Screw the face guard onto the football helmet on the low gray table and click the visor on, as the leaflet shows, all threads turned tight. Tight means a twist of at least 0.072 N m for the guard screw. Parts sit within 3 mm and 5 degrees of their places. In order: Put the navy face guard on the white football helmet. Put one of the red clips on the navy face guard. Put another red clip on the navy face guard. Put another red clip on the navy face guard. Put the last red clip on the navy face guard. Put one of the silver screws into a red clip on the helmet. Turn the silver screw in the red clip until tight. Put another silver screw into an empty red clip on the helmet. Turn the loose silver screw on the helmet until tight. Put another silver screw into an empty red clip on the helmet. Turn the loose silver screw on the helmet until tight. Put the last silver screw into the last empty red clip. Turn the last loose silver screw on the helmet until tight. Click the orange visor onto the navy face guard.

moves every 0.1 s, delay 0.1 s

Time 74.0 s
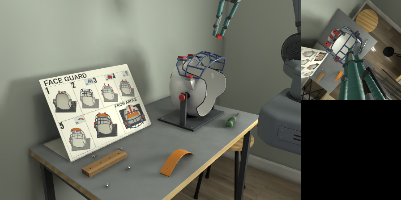C518 R574511541490595531588494548024e607453464

R529497550494530505500
R524506543491525505500
R519519536488524504500
R515537527485526504500
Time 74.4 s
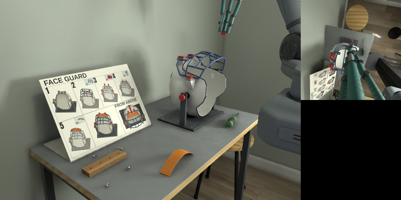C518 R584514557492597521599505514024e602464488

R509554518486524504500
R503563509490518503500
R501561502495511501500
R499552499499505501500
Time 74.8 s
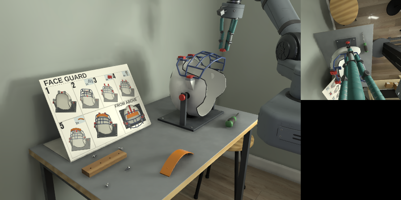C518 R587542561493600507598508484024e603474499

R498539499
R498522500
R498508500
R499502499
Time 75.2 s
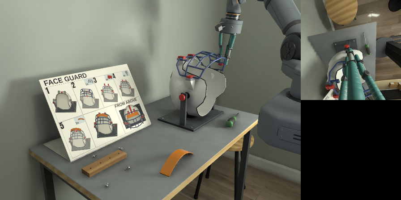C518 R586550561492599507598509484024e604474499

hold
hold
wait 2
R497500499
R494501499
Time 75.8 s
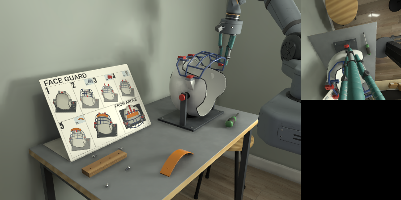C518 R586550561492599507598509484024e604474499

R488502497
R484503496
R486505497
R491507498
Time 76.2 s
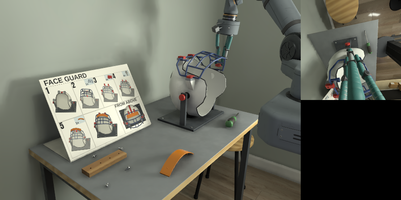C518 R581551560492599507598509484024e601473498

R496505499
R499503500
hold
hold
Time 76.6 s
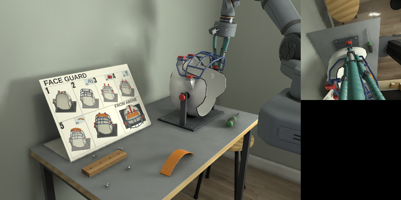C518 R580553560492599507598509484024e600474498

hold
R500501500
R500503500
R500504500499501500500
R500504500
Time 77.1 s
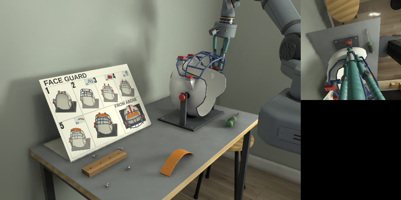C518 R580555560492599507598509483024e600474499

R500505500500500500500
R500505499
R500500500
hold
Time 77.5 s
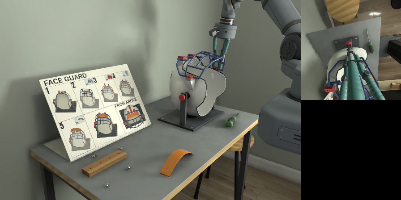C518 R580555560491599507598510483024e601474499

hold
hold
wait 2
R501500499
R502500499
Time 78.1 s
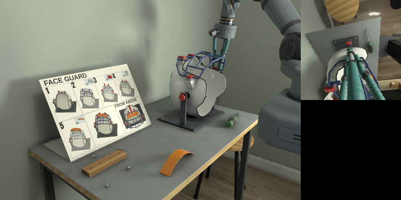C518 R580555560492599507598509483024e600474499

R502500500
R502500501
R503501502
hold
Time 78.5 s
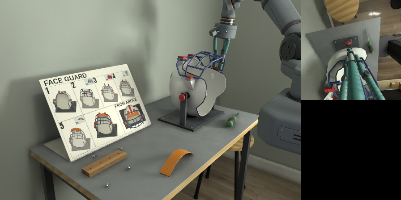C518 R580555560492599507598509483024e601474499

R502500502
hold
hold
R503500501
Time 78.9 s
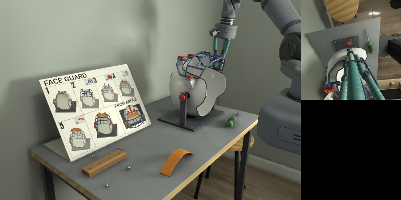C518 R580555560491599506598510483024e601475499

hold
R504500500
R504500500500500499500
hold
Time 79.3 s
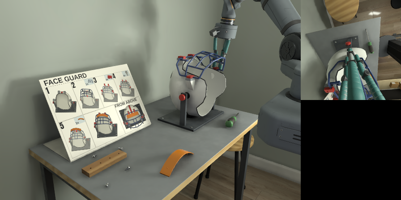C518 R580555560491599507598510483024e601474499

hold
hold
R501500500500500500500
hold
hold
hold
R500500500500500500500
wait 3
R500500500500500500510
R500500500500500500508
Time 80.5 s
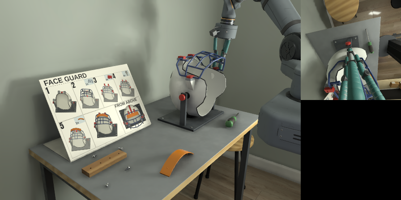C518 R580555560491599506598510483025e601474499

hold
hold
R500499500
R502497500
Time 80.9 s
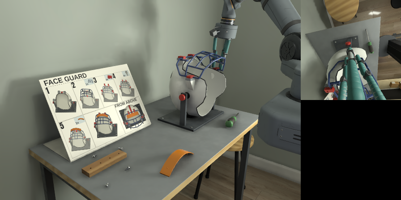C518 R580555560491599506598510483032e601474499

R504496500500500499500
R503496499
R501494499
R500487499501498500500
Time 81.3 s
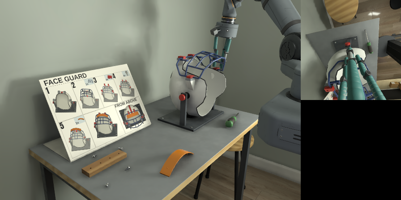C518 R582553560492599506598509483032e601474498

R500477498503496500500
R499462494506491499500
R495451489511486498489
R486447482515482497500
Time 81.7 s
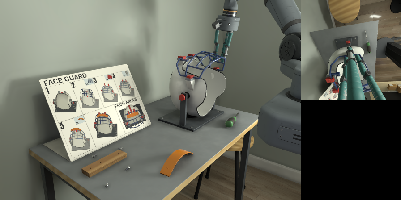C518 R581541558492599513599509493032e602466489

R477451475516480496500
R466463468513478496500
R459478463509477497500
R454492461505476497500
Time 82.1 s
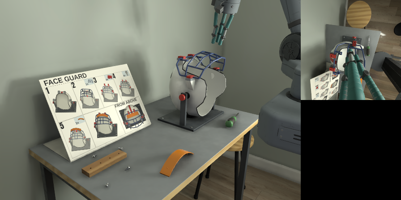C518 R570522546489594532596502526021e602455468

R451501458502474496500
R450509458500473496500
R450515459500473496500e490500493
R451520461501473497500
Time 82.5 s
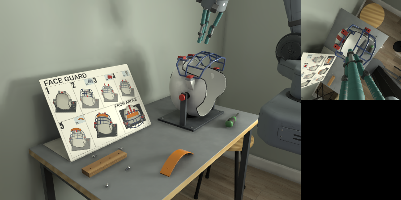C518 R548524528482594530579495561021e598453461

R453522462501473497500
R452525461502472497500
R452527462503471497500
R454527463503472497500
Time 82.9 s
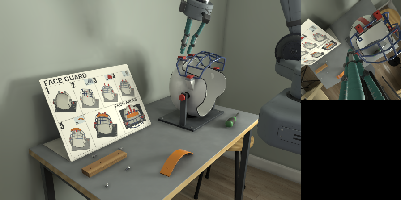C518 R527534512477594525546489588021e590454460

R454528463503472497500
R454530464504471498500
R454531464504471498500
R455530465505472498500
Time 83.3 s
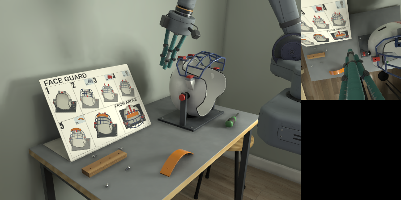C518 R507547496472594519504482598021e576457459

R454531464505472499500
R455532464505472499500
R455533466506472499500
R455534466506473500500
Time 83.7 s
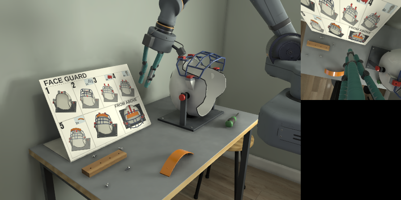C518 R487560480469594513463475589021e558464457

R456534466506474500500e461526491
R457534467506475500500
R458536467505475498500
R459539468504476493500
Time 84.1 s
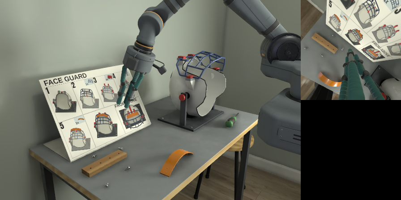C518 R468576465466594508431469565021e539476453

R461542470503477488500
R465543473502479484500
R470543476501481482500
R477541480500483485500
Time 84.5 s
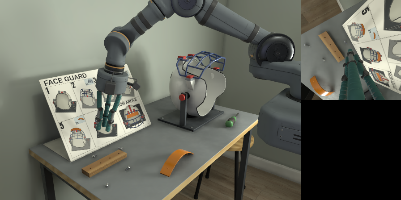C518 R452594452485599502408486537021e512498445

R484538486499486489500
R491525493500491494500
R496512497500496498500
hold
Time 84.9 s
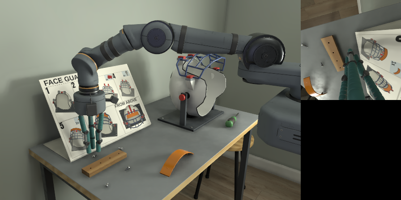C518 R446608446501600500402501519021e501515439

hold
hold
R499500500
hold
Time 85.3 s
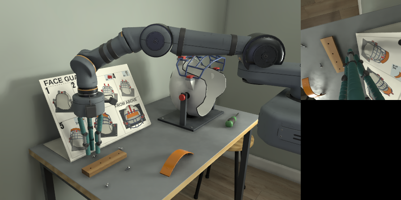C518 R446608447501600500402501520021e501515439

hold
R499502500500496500500
R498505499500491500500
R497508499500487501500
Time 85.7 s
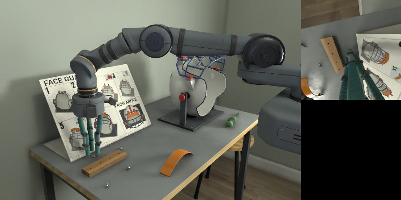C518 R445609446500600500401500511021e500516439

R497510498500485501500
R498511498500490500500
R499509499501496500500
R500506500
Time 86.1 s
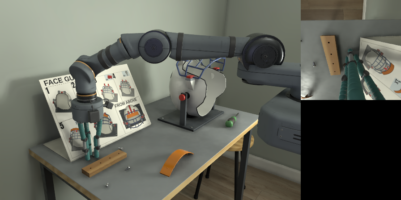C518 R445613446500600501400500498021e500520438

hold
hold
R500502501500500500487
hold
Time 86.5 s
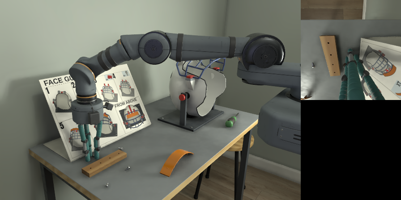C518 R445613446500600501400500498020e500520438

hold
hold
R499501500
hold
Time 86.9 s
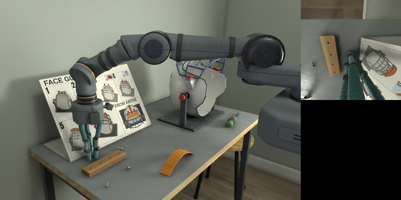C518 R445613446500600501400500498011e500520438

hold
R499498500
R499493500
R500486500
R501481500
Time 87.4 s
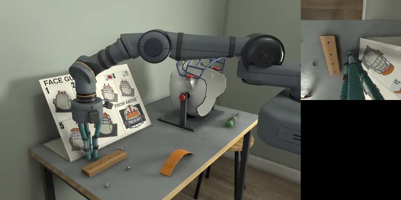C518 R445610446500600501400500498011e500517438

R500485500
R500493500
hold
hold
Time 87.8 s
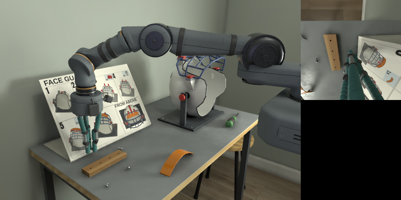C518 R445606446500600501400500498011e500515438

hold
R500498500
R500493500e501495501
R500486500e501487502
R501480500e500480501
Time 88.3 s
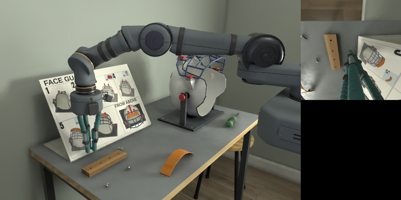C518 R445604446500600501400500498011e501512439

R500475500e500475501
R500471500e501472500
R500473500e500474500
R501476500e500477500
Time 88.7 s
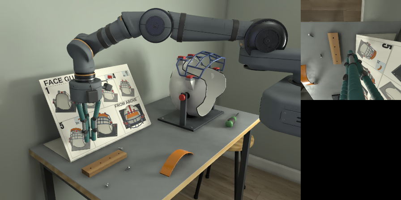C518 R445592446500600501400500498011e501500439

R500479499e500479500
R500480500e500479500
R500478500e500478500
R500478500e500478501
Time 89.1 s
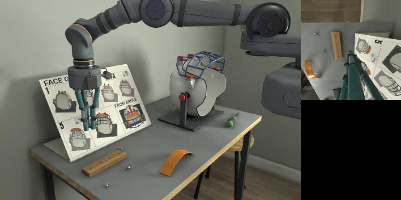C518 R445583446500600501400500498011e501491439

R500480500e500479500
R500486500e499483500
R500493500
hold
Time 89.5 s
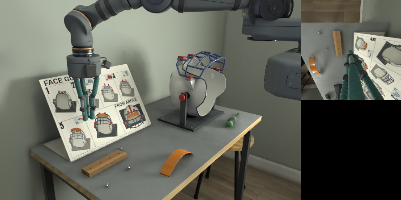C518 R445575446500600501400500498011e500484439

hold
R499498500
hold
hold
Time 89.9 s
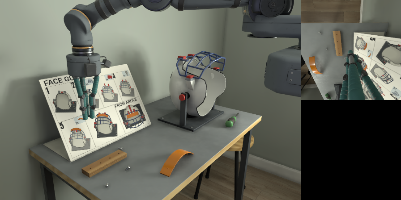C518 R445575446500600501400500498011e500484439

R502499502500502500500
R505497506500505501500
R512491516501512503500
R522485528501522507500
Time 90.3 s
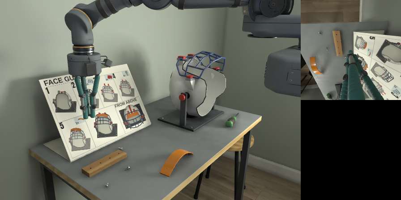C518 R446574448499600501400499504011e504479441

R528481535500530512500
R530479537499534517500
R530479536497536518500
R530479536494537518500
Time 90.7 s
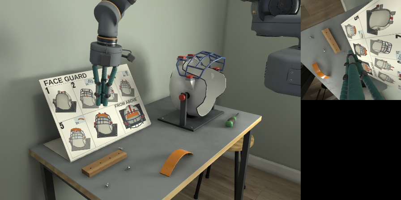C518 R458566463479598507415479547011e525460453

R531480538491539515500
R533479540489542510500
R533479540487544506500
R533479539487545505500
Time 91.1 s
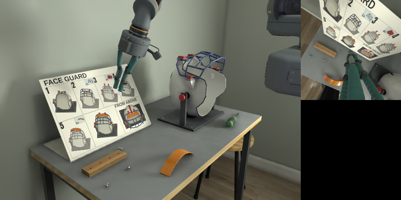C518 R474555481465593512471477593011e543449462

R533480539487545504500
R534480540487545504500
R533480539487545505500
R533480540488545506500e529489513
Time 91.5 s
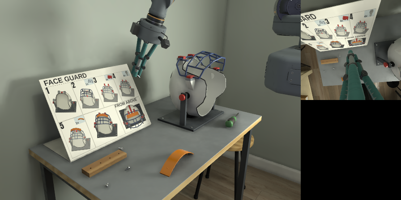C518 R487547496467593516530494595011e555441468

R534481539489544506500
R534481539490544506500
R533482539492544504500
R531484537494541499500
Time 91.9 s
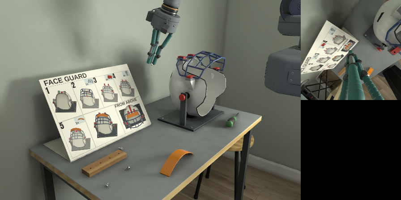C518 R502539513471593522583513555011e565437473

R528487532498536493500
R525490527502531487500
R522492524505527482500
R520493521507523479500
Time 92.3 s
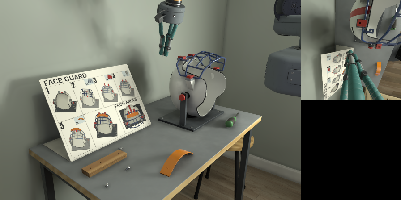C518 R514533527496596529600503506011e559439476

R519494519509521477500
R519494519510520476500
R519496520511519477500
R520498521513519478500
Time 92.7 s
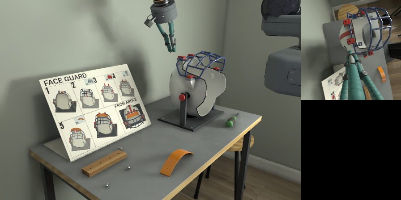C518 R524530537541584535590470468011e540451479

R520502521514518481500
R519507519514516485500
R514508514511511490500
R507506507507505495500
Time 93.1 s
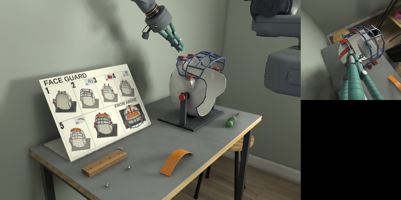C518 R532531544565568535572461443011e528470483

R502503503
R500501501501500500500
hold
hold
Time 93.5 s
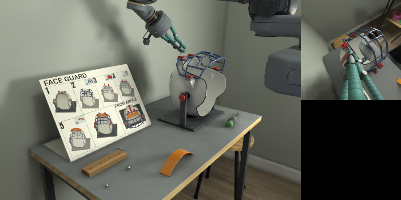C518 R533533546567564536570462439011e528471483

hold
hold
hold
R501501500
hold
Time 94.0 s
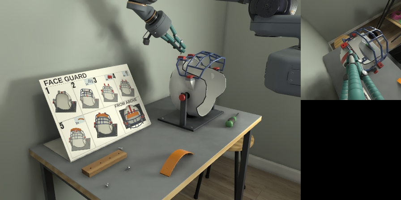C518 R533533546567565536570462439011e528471483

R501501501
R501502501
hold
R500502500
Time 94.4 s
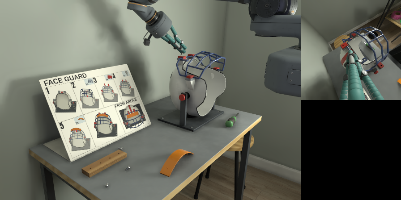C518 R533533546567565536570462439011e528471484

R500502500
R500503500
hold
R500502500
